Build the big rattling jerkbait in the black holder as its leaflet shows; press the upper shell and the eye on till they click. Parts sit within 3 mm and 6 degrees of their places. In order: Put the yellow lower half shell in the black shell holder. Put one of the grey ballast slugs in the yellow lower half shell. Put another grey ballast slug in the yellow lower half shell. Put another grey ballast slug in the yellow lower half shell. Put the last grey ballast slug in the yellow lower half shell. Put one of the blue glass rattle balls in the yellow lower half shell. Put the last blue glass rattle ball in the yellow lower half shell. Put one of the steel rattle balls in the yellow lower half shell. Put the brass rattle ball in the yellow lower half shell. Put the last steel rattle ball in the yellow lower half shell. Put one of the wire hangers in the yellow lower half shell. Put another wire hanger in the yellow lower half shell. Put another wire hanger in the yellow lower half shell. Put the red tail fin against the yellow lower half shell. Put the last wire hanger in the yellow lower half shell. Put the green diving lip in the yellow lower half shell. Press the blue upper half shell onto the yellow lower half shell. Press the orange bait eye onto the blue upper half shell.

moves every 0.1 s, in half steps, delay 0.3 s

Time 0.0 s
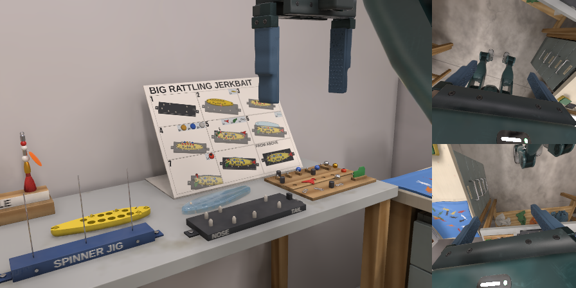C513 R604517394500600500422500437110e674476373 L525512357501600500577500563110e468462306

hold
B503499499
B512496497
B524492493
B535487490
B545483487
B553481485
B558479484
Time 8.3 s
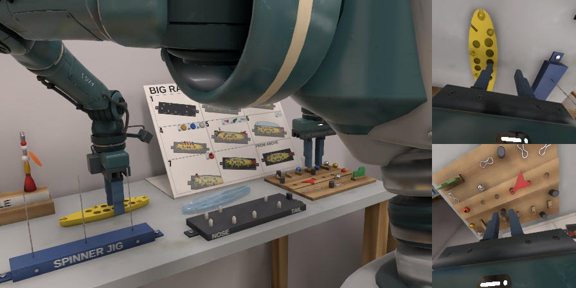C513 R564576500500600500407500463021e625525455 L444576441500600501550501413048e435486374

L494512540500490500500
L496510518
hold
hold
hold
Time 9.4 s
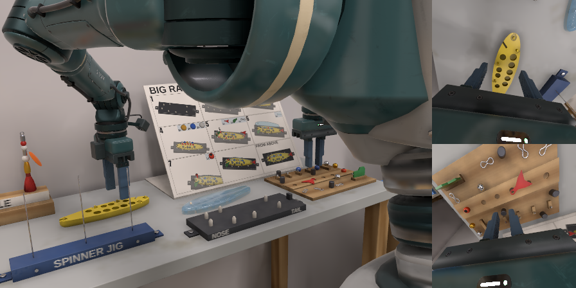C513 R564576500500600500407500463021e625525455 L443575454500600500560500420069e442489384

L500528500
L498516500
L500508498
hold
hold
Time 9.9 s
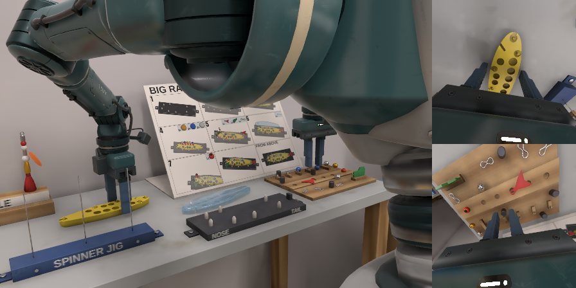C513 R564576500500600500407500463021e625525455 L443583453500600501560500420069e443494385

L500500500500500500479
hold
hold
hold
hold
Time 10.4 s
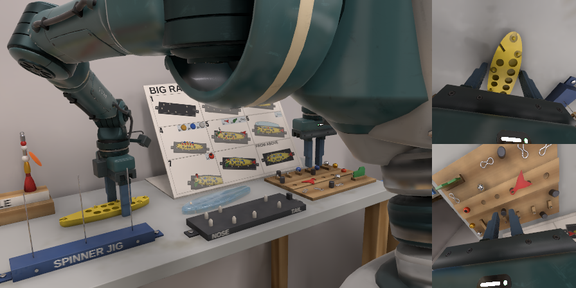C513 R564576500500600500407500463021e625525455 L443584453500600501560500420067e443495385

hold
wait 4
L500486500
L502468498500504500500
L513452495500520500500
L528444485500540500500
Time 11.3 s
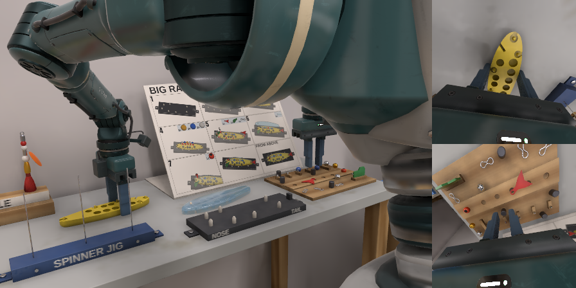C513 R564576500500600500407500463021e625525455 L443584453500600501560500420056e443495385

L544452477498564500500
L555468471498582500500e489466483
L562484470498590498500e492478488
R500500500 L562492470498590498500e494482489
L562498470500592500500
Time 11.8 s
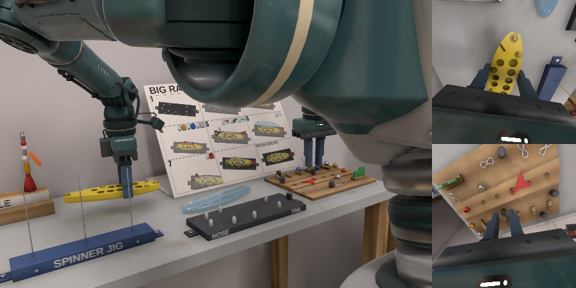C513 R564576500500600500407500463021e625525455 L450572449500600500527500404056e439486381

L563500473500592500500
L565500475500590500500
L564500477500590500500
L563498481500590498500
L565498485498592498500
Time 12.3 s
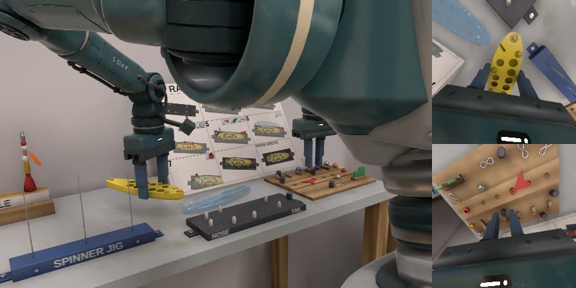C513 R564576500500600500407500463021e625525455 L467570441500600500445500416056e438482379

L566500488500594500500
L568500490500592500500e521496525
L567500492500590500500e525496528
L568502496500592500500e528504531
L568504496500592500500e530506531
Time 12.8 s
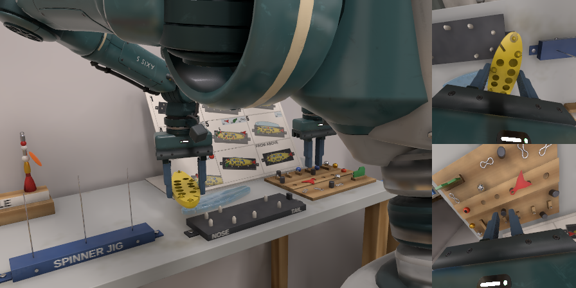C513 R564576500500600500407500463021e625525455 L484570437500600500401500486056e441482383

L568504498500590498500e532508531
L560506498502580498500e529508527
L549510498500568498500e529506525
L533514499500546500500e519512516
L518512500500526500500e512514511
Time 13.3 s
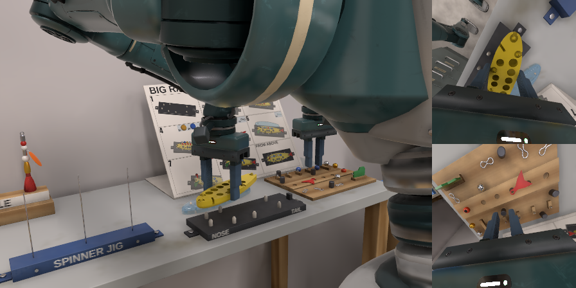C513 R564576500500600500407500463021e625525455 L502571435500600500424500564056e449483391

L508508500e507504506
Le500500500
L500500500500500500500
hold
hold
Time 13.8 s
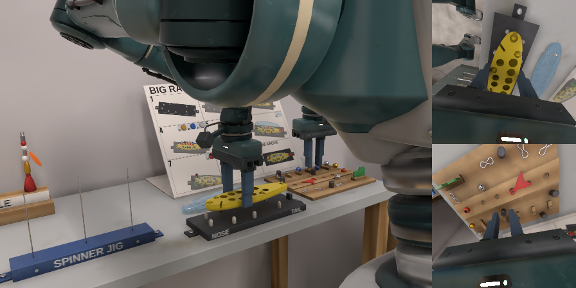C513 R564576499500600500407500463021e625525455 L509574435500600500447500585056e454485395

hold
L497508503
L496514507
L497518505
L500518502
L502518500
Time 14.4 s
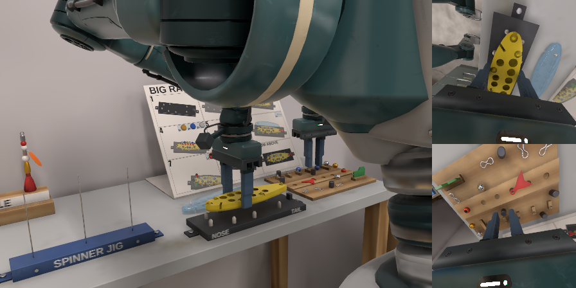C513 R564576500500600500407500463021e625525455 L508575435500600500447500585056e454486395

L502516500
L500514500
L498510500
L500506500
L500502500
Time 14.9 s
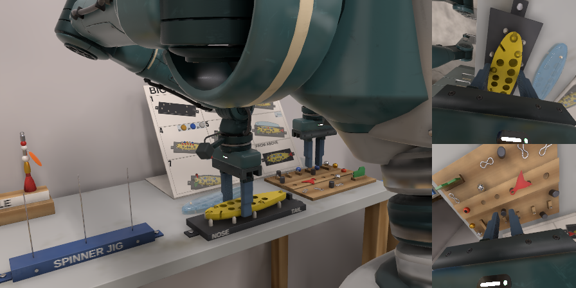C513 R564576500500600500407500463021e625525455 L508580436500600500447500585056e455489396

hold
hold
L500500498500500500515
L500500498500500500507
L500500500
hold
